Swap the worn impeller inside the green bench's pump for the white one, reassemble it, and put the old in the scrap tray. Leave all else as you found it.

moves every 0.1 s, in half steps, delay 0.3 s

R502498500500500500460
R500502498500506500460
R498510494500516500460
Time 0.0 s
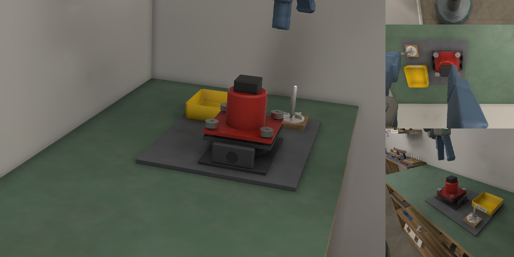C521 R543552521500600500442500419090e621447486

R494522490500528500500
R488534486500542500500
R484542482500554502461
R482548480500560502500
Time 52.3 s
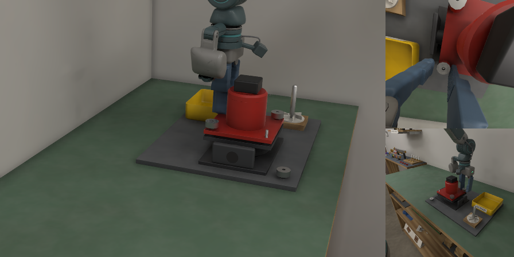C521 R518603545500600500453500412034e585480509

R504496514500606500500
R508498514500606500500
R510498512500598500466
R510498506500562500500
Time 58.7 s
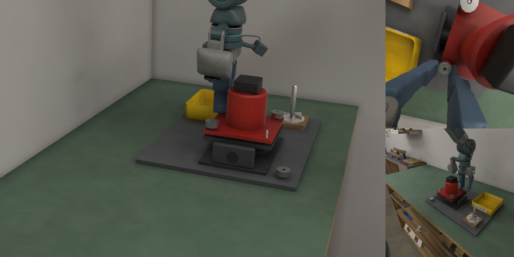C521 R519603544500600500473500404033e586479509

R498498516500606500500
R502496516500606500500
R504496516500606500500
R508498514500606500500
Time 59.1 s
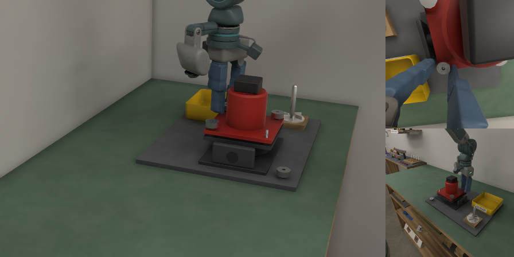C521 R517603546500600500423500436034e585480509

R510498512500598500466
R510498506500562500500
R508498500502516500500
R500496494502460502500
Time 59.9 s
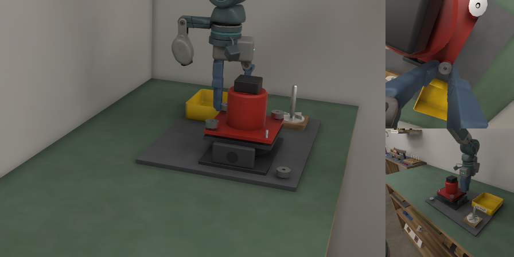C521 R519603550500600500400500506024e586481511

R504496484500394500500
R506496486500394500500
R508496486500402500510
R506496488500438498500
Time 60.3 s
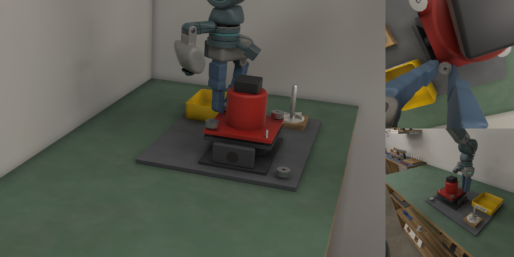C521 R518603547500600500425500434024e585480510

R504496492500484498500
R498498502500540500500
R494498510500584500500
R496498514500604500500
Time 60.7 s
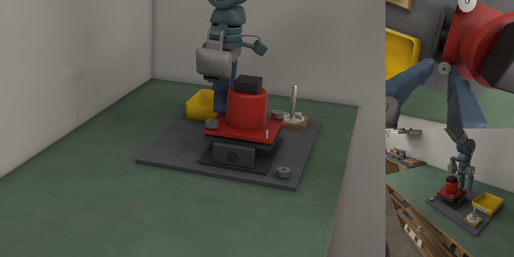C521 R519603544500600500473500404034e585479509

R498498514500608500500
R502496516500606502500
R504496514500606502500
R508496514500606500500
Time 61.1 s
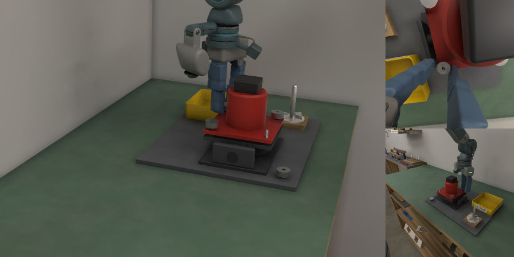C521 R517603546501600500423500436034e585481509

R510498512500598500466
R510498506502562500500
R508498500502516500500
R502496494500460500500
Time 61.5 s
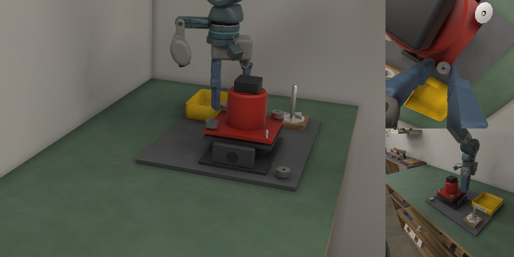C521 R518603550500600500400500509034e585481511

R498496490500416500500
R498498486500396500500
R500498484500394500500
R502498484500392500500
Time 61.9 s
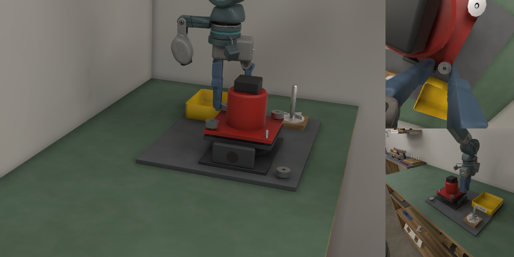C521 R518603550500600500400500507032e585481511

R504498486500392498500
R508498486500392498500
R510498488500400498510
R508498490500438500509
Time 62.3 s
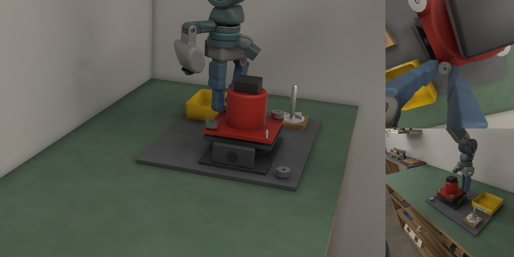C521 R518603547499600500425500434025e585480510

R504498492500484500500
R498496500500540498500
R494498508500584498500
R494498514500604500500
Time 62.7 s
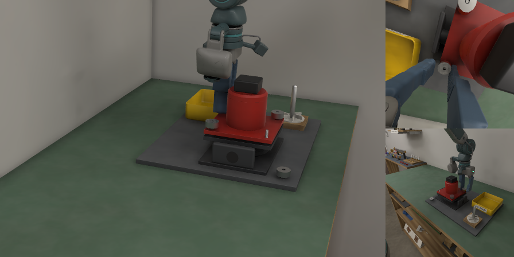C521 R519603544499600500472500404034e586479509

R498498516500606500500
R502496516500606502500
R504496514500606502500
R508496514500606500500
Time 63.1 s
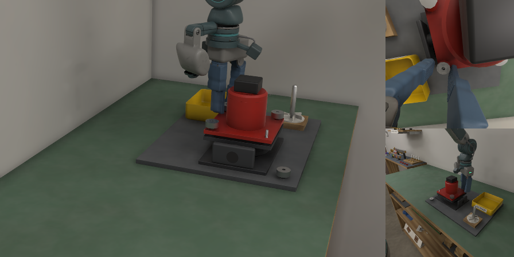C521 R517603546500600500423500436034e585481509

R510498512500598500466
R510498506500562500500
R508498500502516500500
R500496494502460500500
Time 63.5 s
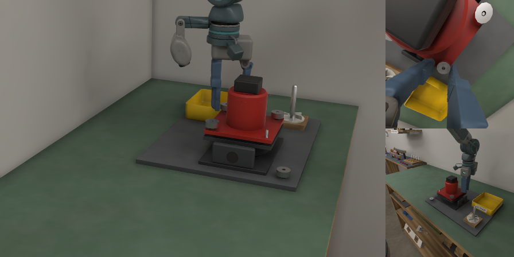C521 R518603549500600500400500509034e585481511

R498496490500416500500
R498496488500396500500
R500496486500394500500
R502496486500394498500
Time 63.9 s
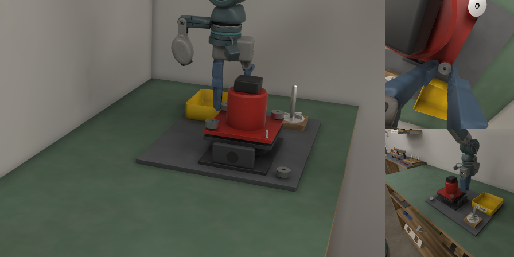C521 R518603549500600500400500506025e586481511

R504496486500394498500
R508496488500394498500
R508496488500402498510
R506496490500438498509
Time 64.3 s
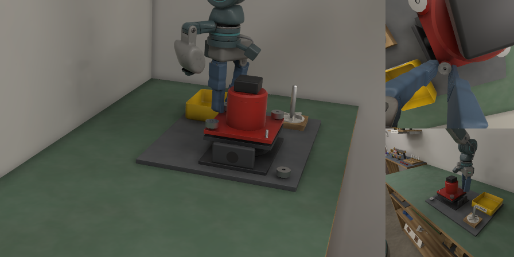C521 R518603547499600500425500434025e585480510

R504496494500484500500
R498498502500540500500
R494498508500584500500
R494498514500602500500
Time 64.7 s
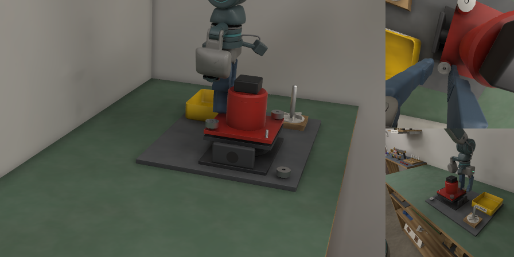C521 R519603544500600500472500404034e585479509

R500498514500606500500
R502496516500606500500
R504496514500606500500
R508498514500606500500
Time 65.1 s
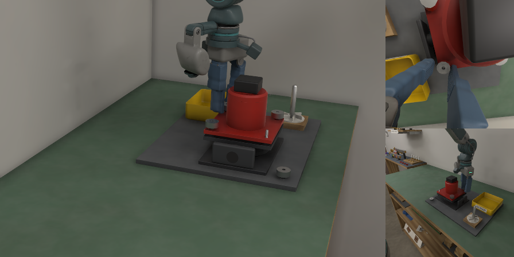C521 R517603546500600500423500436034e585481509

R510498512500598500500
R508496508500562500500
R504496502502524500500
hold
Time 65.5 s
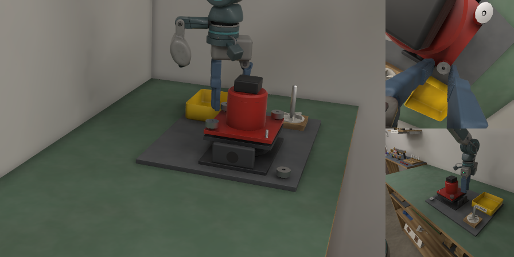C521 R518603550500600500400500509034e585482511

hold
R506498498500498500466
R508498496500492502500
R504498494500456502500
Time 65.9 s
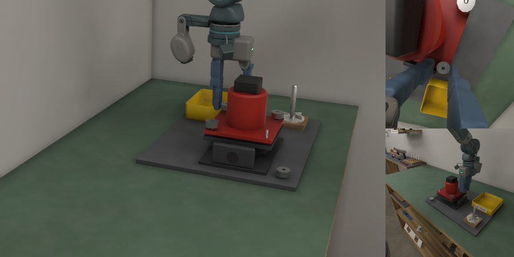C521 R518603550500600500404500528034e585481511

R498496490500416500500
R498496486500396498500
R500496486500392498500
R502496486500394498500
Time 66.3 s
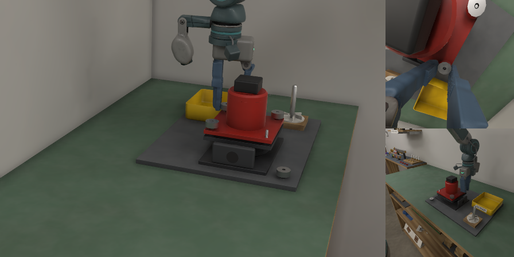C521 R518603549499600500400499507026e586481511

R506496486500394498500
R508496486500392498500
R510496488500400498510
R506498490500438498508
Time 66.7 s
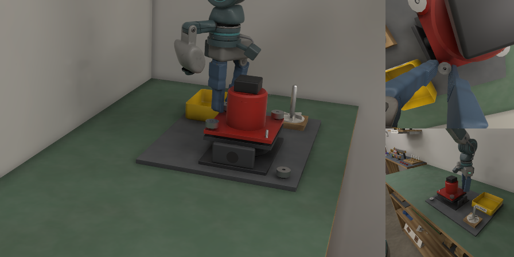C521 R518603547499600500425500434025e585480510

R502498494500484498500
R498498502500540500500
R496498508500584500500
R496498512500604500500
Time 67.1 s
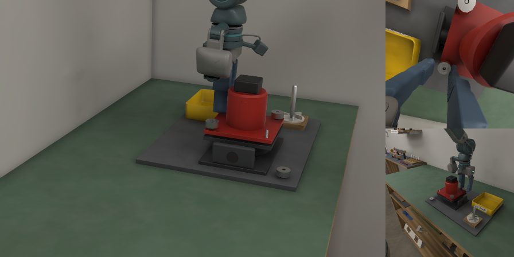C521 R519603544500600500472500404034e586479509

R498498514500606500500
R502496516500606500500
R504496516500606500500
R506496514500606500500
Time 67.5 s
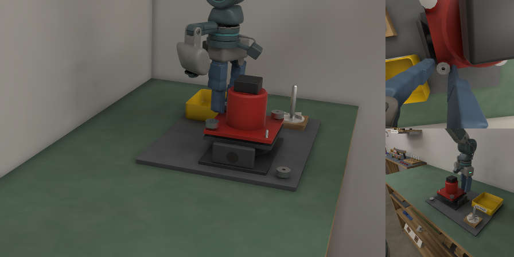C521 R517603546500600500423500436033e585480509

R510498512500598500466
R512498506500562500500
R510496500500516500500
R502496494502460500500
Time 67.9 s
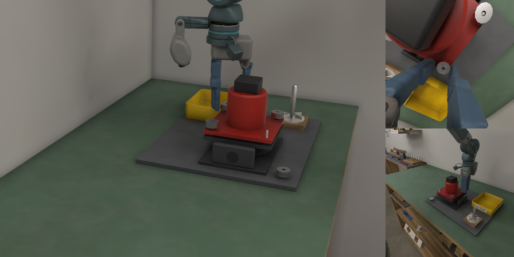C521 R518603549500600500400500509033e585481511

R498496490502416500500
R498496486500396500500
R500496486498392500500
R502496486498392500500
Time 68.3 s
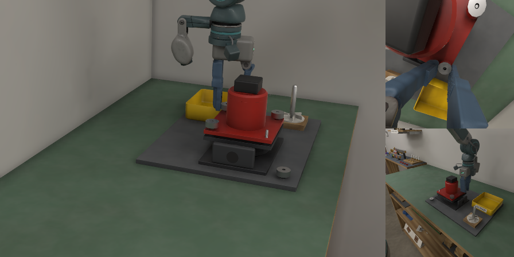C521 R518603549500600500400500507025e586481511

R504496486500392500500
R508496486500392500500
R508496488500400498510
R506496490500438498509
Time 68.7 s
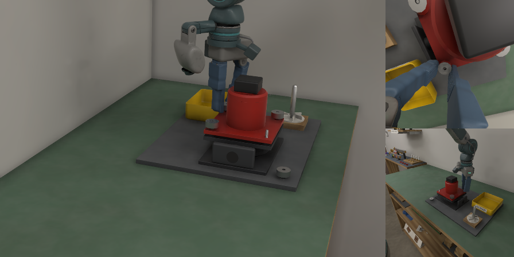C521 R518603547500600500425500434025e585480510

R502496492500484500500
R498496500500540500500
R496498508500584500500
R496498514498604500500
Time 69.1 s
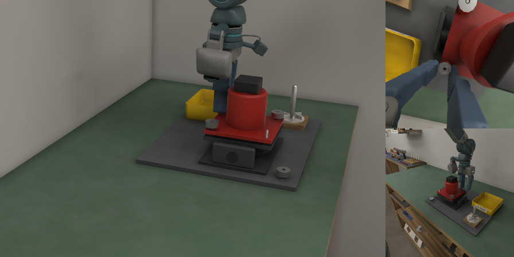C521 R519603544500600500472500404031e586479509

R498498514498606500500
R502498516500606500500
R504496514502606500500
R508496514500606500500
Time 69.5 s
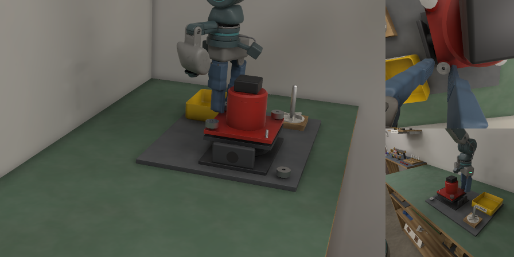C521 R517603546500600500423500436034e585480509

R510496512500598500466
R510498506500562500500
R508498500500516500500
R502498494500460500500
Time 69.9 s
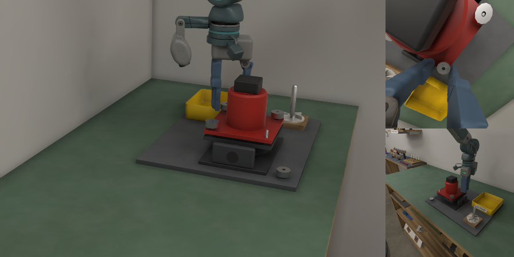C521 R518603549500600500400500509034e585481511

R498496490500416500500
R498496486500396500500
R498496486500394500500
R500496486500394500500
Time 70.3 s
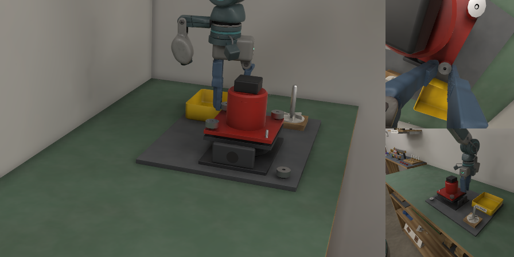C521 R519603549500600500400500506024e586481511

R504496486500394500500
R506496486500394500500
R508496488500402500510
R506496488500438500500
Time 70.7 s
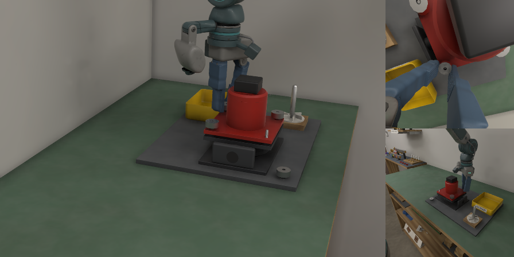C521 R518603547500600500425500434024e585480510

R502496492500484500500
R498498500500540500500
R494498510500584500500
R496498514500604500500
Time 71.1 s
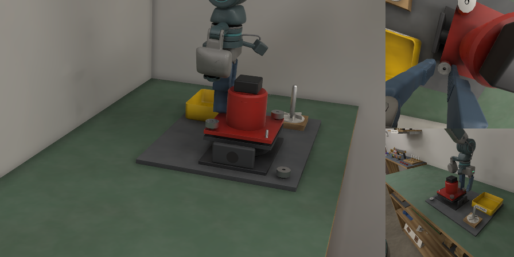C521 R519602544500600500472500404034e586479509

R498498514500606500500
R502498514500606500500
R504496516500606500500
R508496514500606500500
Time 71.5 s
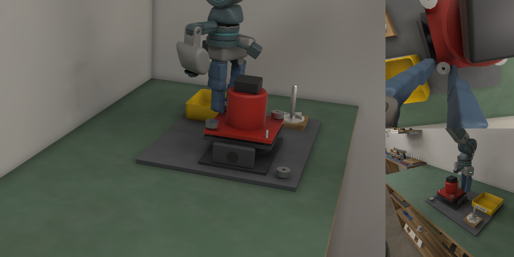C521 R517603546500600500423500436034e585480509

R510496512502598500466
R510498506502562500500
R508498500500516500500
R504498494500460500500
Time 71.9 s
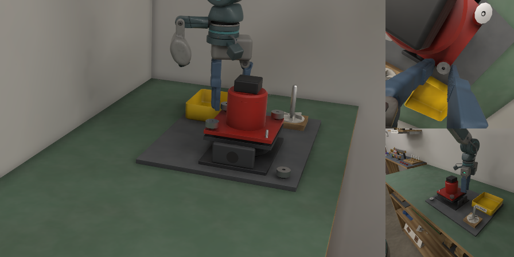C521 R518603549500600499400500509034e585481511

R496496492500416500500
R496496488500396500500
R498496486500394500500
R500496486500394500500
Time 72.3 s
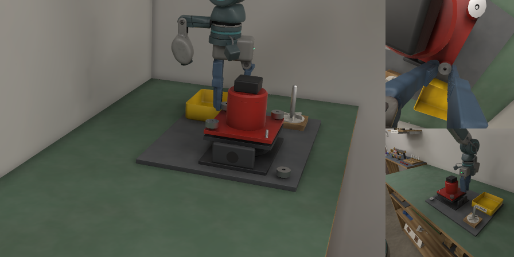C521 R519603549500600500400500506024e586481511

R502496486500394500500
R506496486500394500500
R506496488500402500500
R506496492500438500500
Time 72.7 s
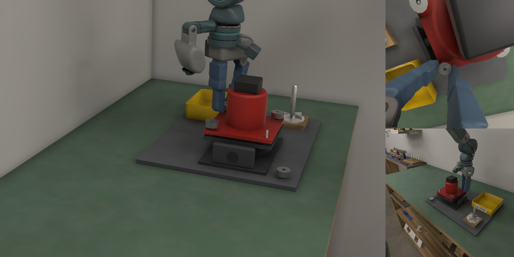C521 R518603547500600500425500434024e585480510

R504496496500476500500
hold
R502496500
R502496500500502500510
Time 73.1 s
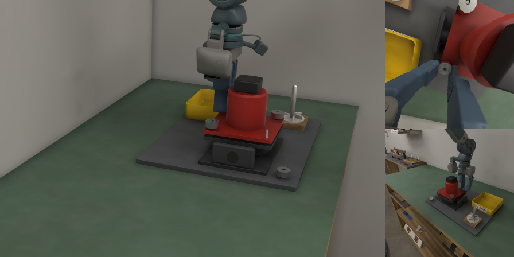C521 R519603545500600500473500404024e586479509

R500496496
R500496494500508500500
R498496500500542500500
R496498508500582500500
R496498514500602500500
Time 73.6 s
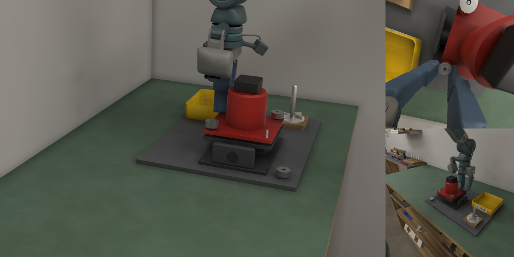C521 R519603545500600500473500404025e586479509

R498498514500606500500
R502498516500606500500
R504498516500606500500
R508498514500606500500
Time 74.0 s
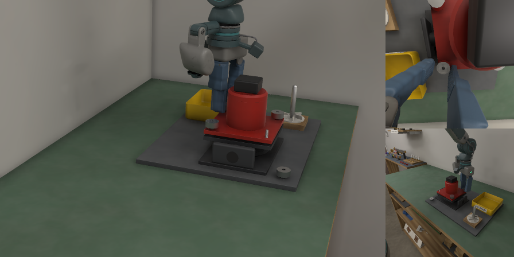C521 R517602546500600500430500429034e585480509

R510496512500600500466
R510496506500562500500
R508498500500516500500
R502498494502460500500
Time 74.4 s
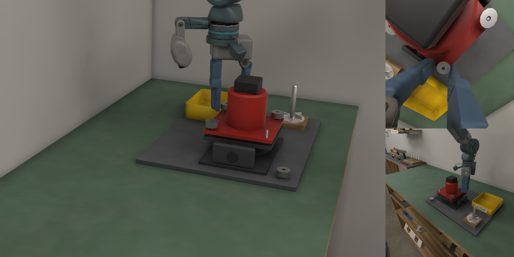C521 R518603549500600500400500499034e585481511

R496496490502416500500
R496496486500396500500
R498496486500394500500
R502496484500394500500
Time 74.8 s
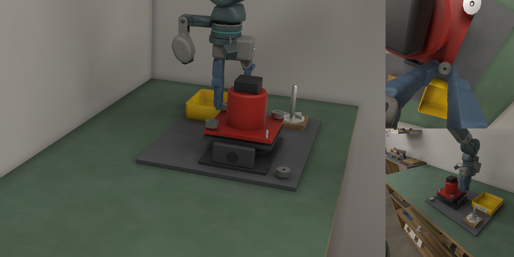C521 R519603550500600500401500515024e586481511

R504496486500394500500
R506496486500394500500
R508496486500402498510
R506496488500438498500
